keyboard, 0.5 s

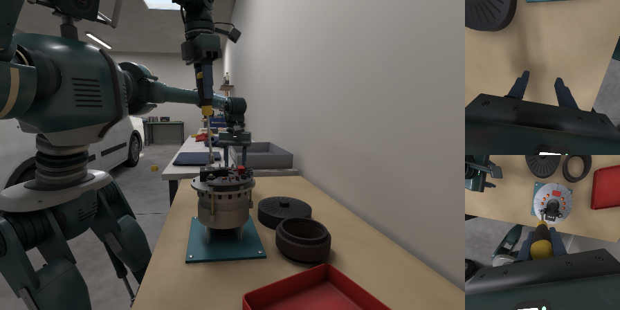R -67 -40 577, 6 100 4, 50 1 -87, 29. L 10 194 807, -1 100 0, -99 -1 17, 52. Base. Camera 327, 0 19 98, 100 0 0

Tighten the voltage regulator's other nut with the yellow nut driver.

R> a5 s2 k4 q59 l5 x29
